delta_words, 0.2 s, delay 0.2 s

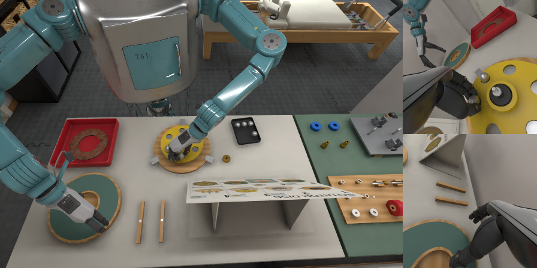R -302 648 145, -8 99 6, 79 10 -60, 89, tips 15 -5 124, 21 99 126, 4 99 125. L -53 679 364, -1 100 -1, 89 1 46, 18, tips 15 -30 125, 24 -61 125, 6 -63 126. Base. Camera 736, 3 83 56, 100 -3 0

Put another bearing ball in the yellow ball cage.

R right 0t500500500m500500501 L right 12 up 27 away 5 ccw 2 open 3t500502500i500499500m500499500 B500500500
